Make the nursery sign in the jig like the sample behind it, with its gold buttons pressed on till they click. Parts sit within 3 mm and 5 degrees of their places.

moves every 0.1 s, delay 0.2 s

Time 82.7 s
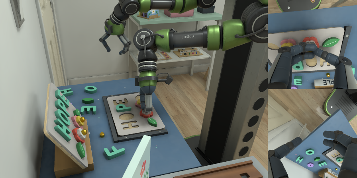C530 R483596503500600500590500457050t500466631i512533632m488533632e580537524 L515618419500600500506500400000t500510630i512501627m488498628e594540416

hold
hold
L501499501
L501500499
L501499499m500498502
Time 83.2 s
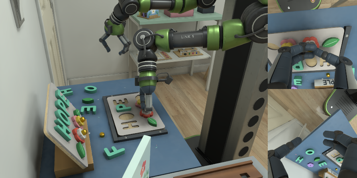C530 R483596502500600500590500457050t500466631i512533632m488533632e580538524 L515618419500600500506500400000t500510630i512501628m488499628e595540416

hold
L501498500
L501496500
L501495500
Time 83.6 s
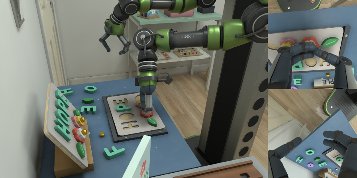C530 R483596503500600500590500457050t500466631i512533632m488533632e580538524 L515618419500600500506500400000t500509629i512499628m488497629e595540416

L501494501
L501495501
Lt500499500
hold
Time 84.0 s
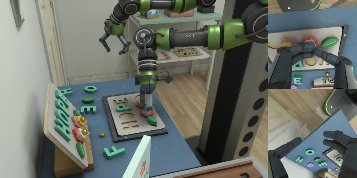C530 R483596502500600500590500457050t500466631i512533632m488533632e580538524 L515616419500600500506500400000t500508629i512497630m488497630e595540416

hold
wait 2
L501498502i500499500m500499500
L502497504t500504500i500494501m500494501
L502497505t500508500i500489500m500490500
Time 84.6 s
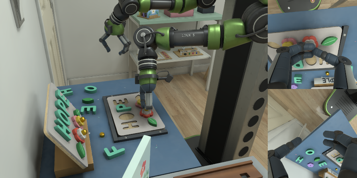C530 R483597503500600500590500457050t500466631i512533632m488533632e580537524 L515616419500600500506500400000t500508629i512497630m488496630e595540416

Lt500508500i500489500m500489500
L501500501i500492500
L501502500
L501505500t500501500
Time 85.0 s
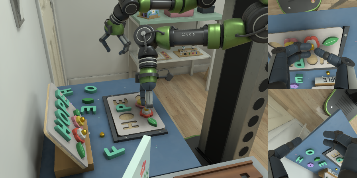C530 R483596503500600500590500457050t500466631i512533632m488533632e580538524 L515615420500600500506500400009t500514629i512488630m488488630e595540416

L501508500
L501508500
L501507500
hold
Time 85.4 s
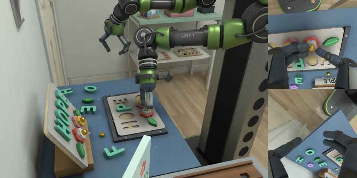C530 R483597503500600500590500457050t500466631i512533632m488533632e580538524 L515617420500600500506500400015t500517629i512484630m488484630e595540416

hold
hold
L501500500
hold
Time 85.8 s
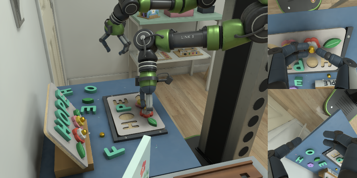C530 R483597503500600500590500457050t500466631i512533632m488533632e580537524 L515619420500600500506500400016t500517629i512484630m488484630e595540416

hold
Lt500495500i500505500m500505500
hold
Lt500495500i500505500m500505500
Lt500501500i500505500m500505500
Lt500501500i500505500m500500499
Lt500498499i500500499m500501499
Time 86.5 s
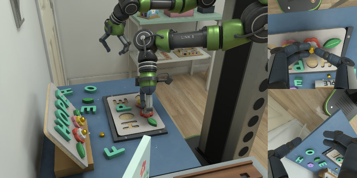C530 R483597503500600500590500457050t500466631i512533632m488533632e580537524 L515619420500600500506500400008t500513630i512488630m488488631e594540416

Li500499499
L501498500
hold
L501497500
L501497500
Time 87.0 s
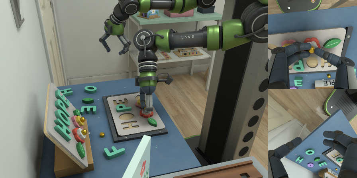C530 R483597502500600500590500457050t500466631i512533632m488533632e580538524 L515619420500600500506500400007t500513630i512489630m488488631e595540416

hold
hold
hold
hold
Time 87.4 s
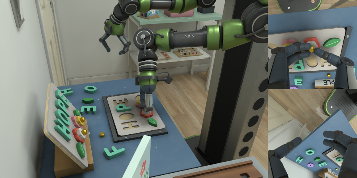C530 R483597503500600500590500457050t500466631i512533632m488533632e580537524 L515618420500600500506500400006t500512629i512489630m488488631e595540416

Lm500501500
Lt500501500i500499500m500499500
Lt500503500i500497500m500497500
Lt500504500i500496500m500496500
Lt500507500i500493500m500493500
Lt500508500i500492500m500493500
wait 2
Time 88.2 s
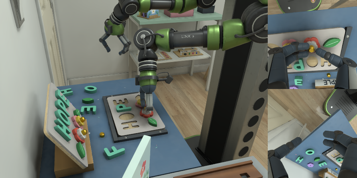C530 R483597503500600500590500457050t500466631i512533632m488533632e580537524 L515618420500600500506500400017t500518629i512484630m488483631e595540416

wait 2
L501499500
hold
L501498500
L500496500
L497486498
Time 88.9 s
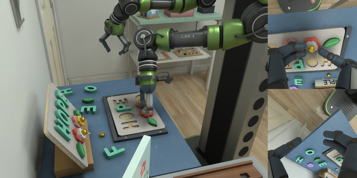C530 R483597503500600500590500457050t500466631i512533632m488533632e580537524 L515618420500600500506500400026t500522629i512479630m488479631e595540416

L491477494
L478478484
L464487474
L454497467
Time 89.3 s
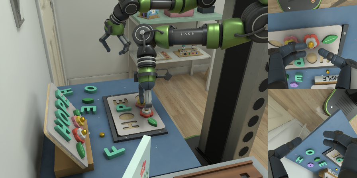C530 R483597503500600500590500457050t500466631i512533632m488533632e580537524 L513613419500600500506500400026t500522629i512479630m488479631e595540416

L450502464
L448504463
L448505463
L450507464
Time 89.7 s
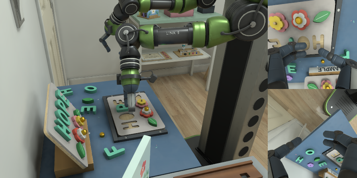C530 R483597503500600500590500457050t500466631i512533632m488533632e580537524 L498612409500600500506500400026t500522629i512479630m488479631e583539417

L454510466
L466516474
L478520484
L490517493
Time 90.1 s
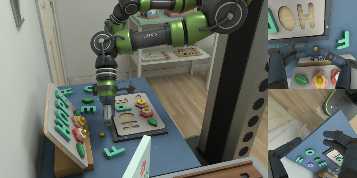C530 R483597503500600500590500457050t500466631i512533632m488533632e581537524 L482615398500600500506500400026t500522629i512479630m488479631e565533415

hold
hold
hold
L502500500
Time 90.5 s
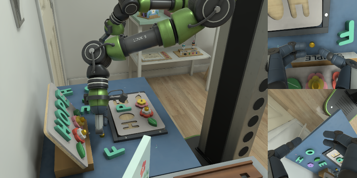C530 R483597503500600500590500457050t500466631i512533632m488533632e581537524 L477620395500600500506500400026t500522629i512479630m488479631e555528414

hold
hold
L501507499m500501499
L501515499t500499500i500501500
L501519499
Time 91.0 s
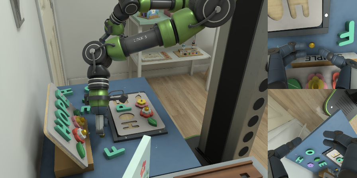C530 R483597503500600500590500457050t500466631i512533632m488533632e581537524 L478620395500600500506500400026t500522629i512479630m488479631e555529414

L501518500
L501512500500501500500
hold
Lm500500501
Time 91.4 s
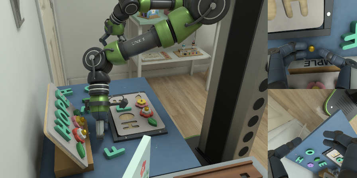C530 R483597503500600500590500457050t500466631i512533632m488533632e581537524 L478626395500600500506500400025t500521629i512480630m488480630e551526414

Lt500501501
hold
Lt500501502
Lt500497501i500504500m500505500
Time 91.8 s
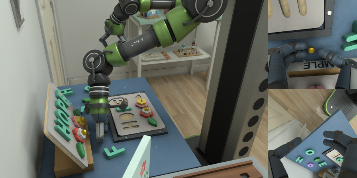C530 R483597503500600500590500457050t500466631i512533632m488533632e581537524 L477627394500600499505499400024t500521628i512480630m488480631e550525414

Lt500496501
Lt500496501i500504501m500505500
Lt500496501i500504501m500505500
Lt500496501i500505500m500505500
Lt500496501i500505500m500505500
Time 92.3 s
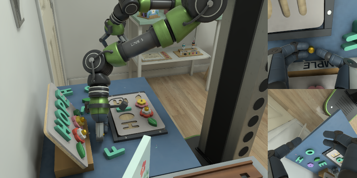C530 R483597503500600500590500457050t500466631i512533632m488533632e581537524 L477627394500600499505499400014t500516629i512484631m488485631e550525414

Lt500496501i500505500m500505500
Lt500501501i500501500m500505500
Lt500500499i500501499m500501499
Lt500498499i500502498m500501498
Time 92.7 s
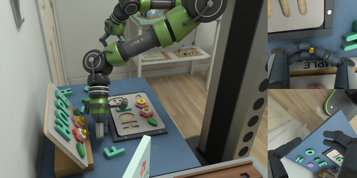C530 R483596503500600500590500457050t500466631i512533632m488533632e581537524 L477627394500600499505499400007t500513629i512488631m488489631e550525414

L504493502
L507478506
L515468516
L527468531500499500500
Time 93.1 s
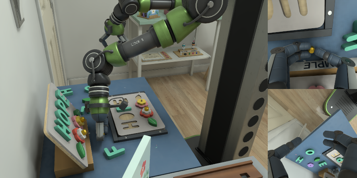C530 R483597503500600500590500457050t500466631i512533632m488533632e581537524 L478626395500600500505500400007t500513629i512488630m488490630e550526414

L539476545
L545482553
L546486556
L547487556
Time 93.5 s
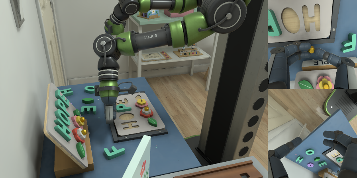C530 R483596503500600500590500457050t500466631i512533632m488533632e581537524 L486617405500600499506500400007t500513629i512488630m488490630e565533416

L547488556501499500500
L547489556
L541497549
L531510536
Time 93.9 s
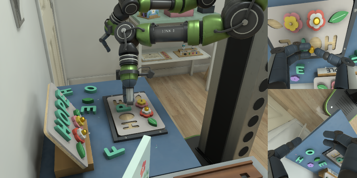C530 R483597503500600500590500457050t500466631i512533632m488533632e581537524 L501613423499600499507499400007t500513629i512488630m488490630e580538419

L519517522
L509514510
L504507504
hold
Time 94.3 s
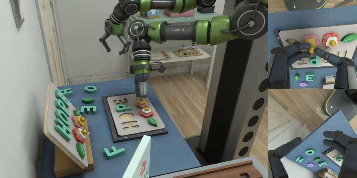C530 R483596503500600500590500457050t500466631i512533632m488533632e580538524 L511615434499600500507500400007t500513629i512488630m488490630e588539420

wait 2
L501500500
L501501500
L501504500
L501506500
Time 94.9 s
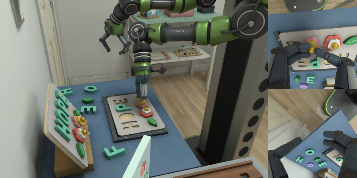C530 R483596503500600500590500457050t500466631i512533632m488533632e580537524 L511616435500600500507500400007t500513629i512488630m488490630e588539420

L501506500
L501504500
L501503500t500497498m500501500
hold
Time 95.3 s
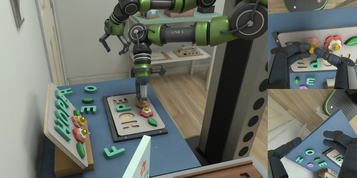C530 R483597503500600500590500457050t500466631i512533632m488533632e580537524 L511618435500600500507500400007t500513629i512488630m488490630e587539420

hold
hold
hold
Lt500499500i500501500m500501500
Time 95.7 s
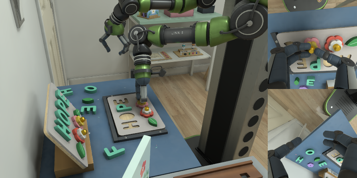C530 R483597503500600500590500457050t500466631i512533632m488533632e580538524 L511619435500600500507500400006t500512628i512488630m488489631e587539421

Lt500500501i500501500m500501500
Lt500502500i500498500m500498500
Lt500503500i500497500m500497500
Lt500503499i500496499m500496499
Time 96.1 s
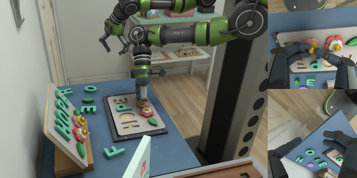C530 R483597503500600500590500457050t500466631i512533632m488533632e580538524 L511619435500600500507500400007t500513629i512488631m488489631e587539421

Lm500497500
Lt500501500i500499500m500497500
Lt500501501
L501497500i500500501
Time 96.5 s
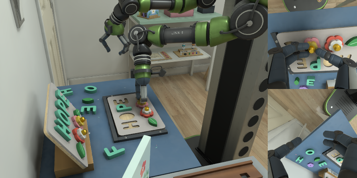C530 R483597503500600500590500457050t500466631i512533632m488533632e580537524 L511619435500600500507500400014t500516628i512484630m488485630e587539421

L501494500t500501501
L501491500
L501490501
L501491501
hold
